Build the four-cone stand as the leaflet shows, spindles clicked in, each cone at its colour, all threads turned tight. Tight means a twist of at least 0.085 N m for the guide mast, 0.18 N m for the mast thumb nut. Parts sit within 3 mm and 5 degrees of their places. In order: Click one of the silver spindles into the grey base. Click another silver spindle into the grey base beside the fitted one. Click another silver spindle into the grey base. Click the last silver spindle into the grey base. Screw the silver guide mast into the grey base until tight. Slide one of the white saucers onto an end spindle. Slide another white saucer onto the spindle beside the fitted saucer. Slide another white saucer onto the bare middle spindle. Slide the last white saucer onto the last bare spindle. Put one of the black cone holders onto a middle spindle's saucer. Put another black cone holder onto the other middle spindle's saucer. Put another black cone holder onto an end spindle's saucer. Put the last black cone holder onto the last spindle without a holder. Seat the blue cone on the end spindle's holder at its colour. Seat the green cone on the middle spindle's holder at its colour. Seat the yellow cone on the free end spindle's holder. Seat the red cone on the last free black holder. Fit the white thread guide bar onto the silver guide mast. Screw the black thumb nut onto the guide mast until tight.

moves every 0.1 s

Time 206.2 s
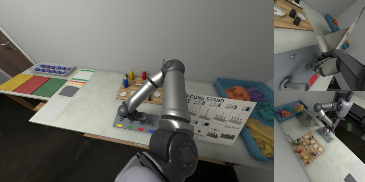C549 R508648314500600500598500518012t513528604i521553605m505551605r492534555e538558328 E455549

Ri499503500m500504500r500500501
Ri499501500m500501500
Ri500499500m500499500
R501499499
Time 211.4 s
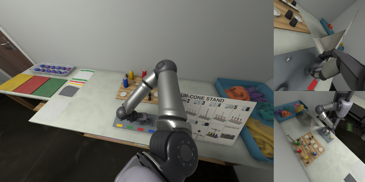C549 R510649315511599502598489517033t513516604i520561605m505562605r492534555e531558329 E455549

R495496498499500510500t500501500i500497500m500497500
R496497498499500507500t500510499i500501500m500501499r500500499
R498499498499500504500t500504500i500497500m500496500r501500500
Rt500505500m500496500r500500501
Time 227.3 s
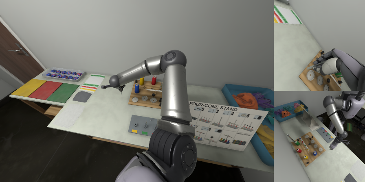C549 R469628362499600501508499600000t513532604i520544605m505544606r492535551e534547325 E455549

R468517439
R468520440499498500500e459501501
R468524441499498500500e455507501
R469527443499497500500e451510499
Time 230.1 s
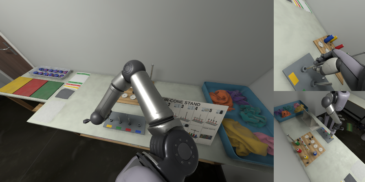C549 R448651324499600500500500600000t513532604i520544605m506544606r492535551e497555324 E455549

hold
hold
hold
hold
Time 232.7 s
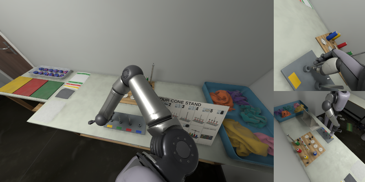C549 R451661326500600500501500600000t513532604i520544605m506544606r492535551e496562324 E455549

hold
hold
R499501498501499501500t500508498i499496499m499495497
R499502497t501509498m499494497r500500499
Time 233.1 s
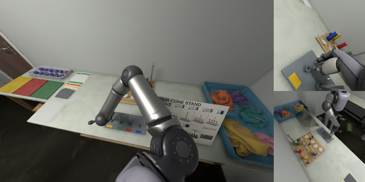C549 R451662326500600500501500600000t513532605i520544606m505544606r492535551e496562324 E455549

R499504496t501509497r500501498
R498504496t500507498i499497499m500496498r500500499
Rt500502499i500499499m500499499
Rt499498500i500500499m500503501r500499501
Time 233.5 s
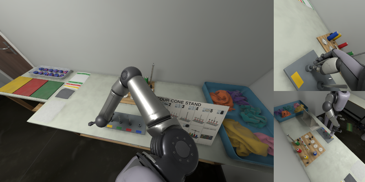C549 R450663325499600501500499600000t513532605i520546606m505542605r492535549e495563324 E455549

R500500499501500500500t499497500i500501500m500504501r500500501
Rt500496500i500503500m500505501
R500500500503500500500t500495500i500504500m500506500
R499501501504500500500t500489500i499513499m500516499r500499503
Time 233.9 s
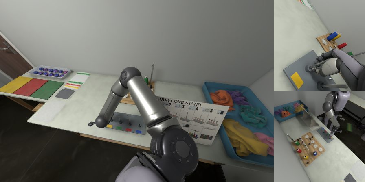C549 R450663326499600503500497600009t513528605i520549606m505548606r492535550e494563324 E455549

R499501502505500500500t500482500i500518500m500519500r500499504
R499501502506500500500t500477500i499522500m500521500
R499502503507500500500t500484500i500516500m500516500r500500502
R499502503508500500500
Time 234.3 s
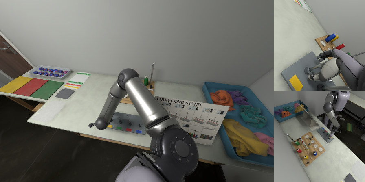C549 R450664327499600510500490600054t513506605i520573606m505572605r492534554e492564323 E455549

R499502503509500500500r500500501
R499502503508500500500
R499502503507500500500
R500502503506500500500
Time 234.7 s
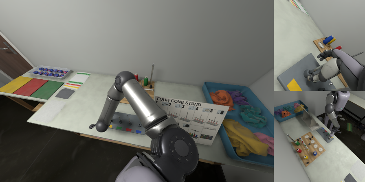C549 R450665329499598519500481598058t513504605i520574605m505574605r492534555e489566321 E455549

R500501502506500500500
R500501501
R499503500503500500500
R500507499
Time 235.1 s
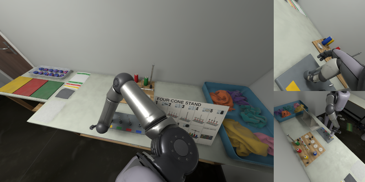C549 R450666330499597523500477597058t513504605i520574605m505574605r492534555e487568320 E455549

R500511499
R500513499
R500514499
R500515499
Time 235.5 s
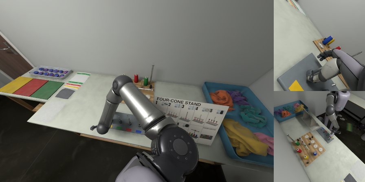C549 R449669330499597524501476597058t513504605i520574605m505574605r492534555e485571320 E455549

R501515499
R501513499
R501505499
R501496499t500503500i500496500m500496500
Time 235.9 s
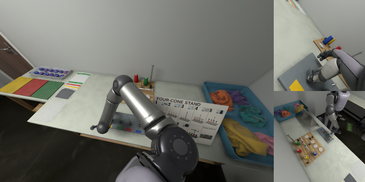C549 R449669330499597523501477597058t513504605i520574605m505574605r492534555e485571320 E455549

R500491500t500511500i500489500m500489500
R500489500501500499500t500503500i500498500m500498500
R501489498498500500500t500506500i499500500m500499500r500500498
R501492495494500500500t500509499i500496499m500496499
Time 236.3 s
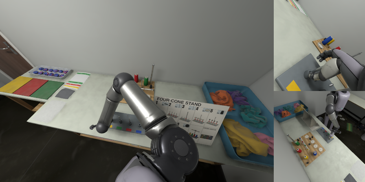C549 R450666329500598521500479598046t513511605i520569605m505569605r492534554e487568320 E455549

R501494495491500500500t500510499r500500497
R501495494490500500500t500503500i500494500m500494500r500500502
R501495494489500500500t499508500i500489500m500489500e516493508
R500495493489500500500t499497500i500489500m500489500
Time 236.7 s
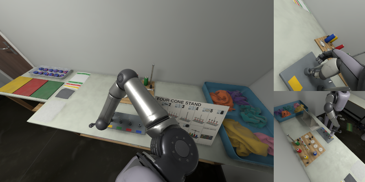C549 R450664327500600509500491600026t513519604i520558605m505558605r492534555e491565322 E455549

R501496494490500500500t500502500i500499500m500499500
R500496495492500500500t501508499i500499500m500500499r500500499
Rt500504500i500497500m500497500r500499500
Rt500504500i500496500m500496500r500500501
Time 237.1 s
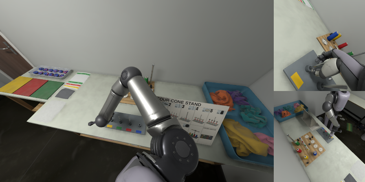C549 R450663326500600500500500600019t513523604i520554605m505555605r492533555e495563324 E455549

Rt500503500i500497500m500497501r500500501
Rt500502500i500499500m500501500
Rt500506498i500497499m500498499r500500498
Rt499500500i500501500m500499500r500500499
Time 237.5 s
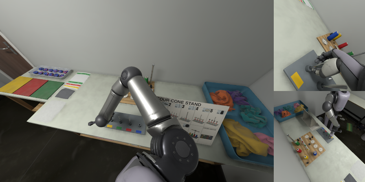C549 R450663326500600500500500600012t513527603i520551605m505553604r492534555e495563324 E455549

Rt500503500i500499500m500498500
Rt501506498i499497499m500497499r500500498
Rt500503501i500496501m500496501r500500501
Rt500499501m500497501
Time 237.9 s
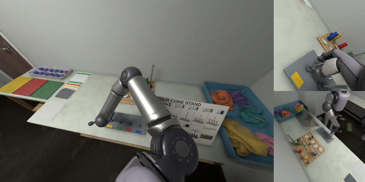C549 R450663326500600500500500600008t513529604i520549605m505549605r492534555e495563324 E455549

Rt500496501i500497501m500496501
Ri500494500m500495500
Ri500493500m500494500
Rt500503499i500498499m500499499
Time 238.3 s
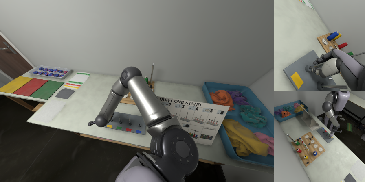C549 R450663326500600500500500600006t513526604i520544606m505544606r492534556e495563324 E455549

Rt500507499i499498499m500499499r500500498
Ri500500499
R500498499i500500499m500498499r500500497
R501497499t500504499i500500499
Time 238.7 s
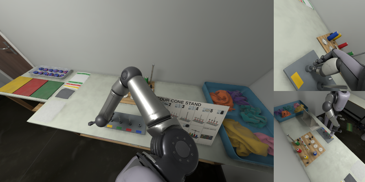C549 R450663326500600500500500600001t513529604i519541605m505544605r492534553e495563324 E455549

R501493499t500505499i500499499m500497499r500500498
R501489499r500501498
R500485499
R500482499
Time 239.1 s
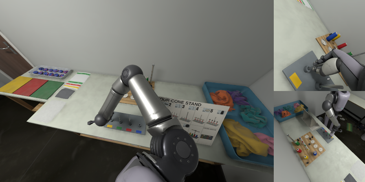C549 R450660326500600500500500600000t513529605i519540605m505544605r492535551e496561324 E455549

R501482498
R501484499
R501488499
R501492499i500502500
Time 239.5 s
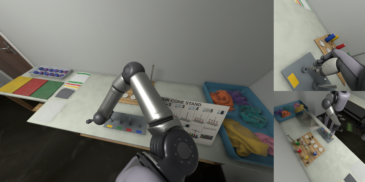C549 R450655326500600500500500600000t513529605i519540605m505544605r492535551e498557324 E455549

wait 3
Rt501504499
Rt500501500i500501500m500499500
R501497499t500499500m500501500
Rt500498500i500502501m500502500
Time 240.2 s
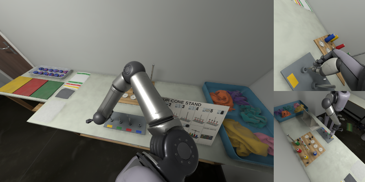C549 R450655326500600500500500600002t513528605i519541605m505545605r492535551e498557324 E455549

Rt500497500i500504501m500504500
Rt500496500i500505501m500505500
Rt500494500i500512499m500509500r500499502
Rt500497500i501517499r500499503
